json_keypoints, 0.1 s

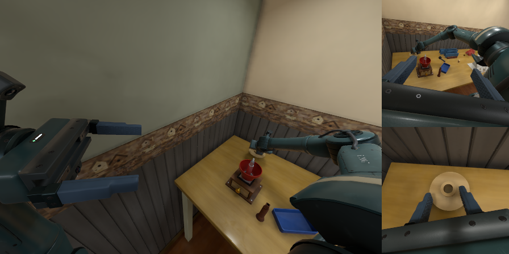R 490 -670 55, 43 -53 -73, -78 -63 -1, 54. L 290 -14 468, -14 -97 -22, -99 15 -2, 110. Base. Camera 111 -37 613, 77 -34 -54, -41 -91 0
{"right": {"points": [438.3, -607.2, 142.7, 519.2, -647.1, 55.2, 461.4, -693.7, 54.6]}, "left": {"points": [306.3, 102.0, 494.6, 225.2, -4.3, 467.2, 353.8, -23.4, 469.3]}, "base": [0.0, 0.0, 0.000]}

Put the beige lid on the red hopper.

{"right": {"points": [438.2, -609.9, 139.6, 519.0, -649.8, 52.1, 461.3, -696.4, 51.6]}, "base": [-0.1, 0.1, 0.000]}
